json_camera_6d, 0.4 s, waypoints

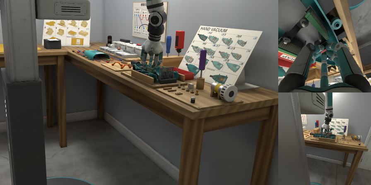R 51 -128 1451, -14 85 51, -46 -51 73, 12, tips 0 -15 147, 17 -6 147, 8 10 147, -10 11 148, -19 -6 147. Base. Camera 1179, 4 -96 -27
{"arm": {"position": [0.051, -0.128, 1.451], "rotation": [-0.878, 0.133, -0.460, -0.458, -0.511, 0.727], "gripper": 0.012, "thumb": [0.000, -0.015, 0.147], "index": [0.017, -0.006, 0.147], "middle": [0.008, 0.010, 0.147], "ring": [-0.010, 0.011, 0.148], "little": [-0.019, -0.006, 0.147]}, "base": [0.000, 0.000, 0.000]}

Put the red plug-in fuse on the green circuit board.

{"arm": {"position": [0.051, -0.128, 1.452], "rotation": [-0.878, 0.133, -0.460, -0.458, -0.511, 0.727], "gripper": 0.011, "thumb": [0.000, -0.013, 0.148], "index": [0.017, -0.006, 0.147], "middle": [0.005, 0.011, 0.148], "ring": [-0.009, 0.010, 0.148], "little": [-0.020, -0.007, 0.147]}, "base": [0.000, 0.000, 0.000]}
